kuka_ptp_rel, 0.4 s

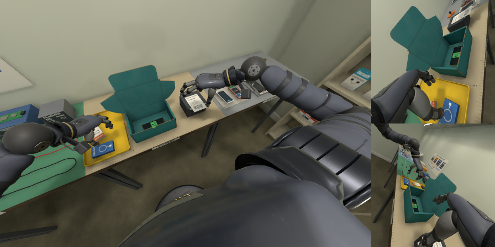R joints -11 73 15 129 103 -48 -28, 419 -241 199, 22 31 -93, 53 76 38, 96, tips 15 -12 123, 23 106 124, 6 106 125, -10 40 66, -21 39 60. L joints 49 53 -53 125 53 -68 17, 488 153 122, 14 6 -99, -72 69 -6, 66, tips 15 -6 124, 24 -87 125, 6 -87 125, -10 -40 66, -22 -39 59. Torso joints 669. Base. Camera 113 -33 568, 49 -26 -83, -47 -88 0

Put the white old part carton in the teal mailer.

R: PTP_REL {A1 -0.06, A2 -0.01, A3 0.08, A4 0.06, A5 -0.04, A6 -0.01, A7 0.06}
L: PTP_REL {A1 2.85, A2 -0.15, A3 -0.27, A4 -22.61, A5 24.94, A6 8.51, A7 -46.21}
L: GRIP(66.4)
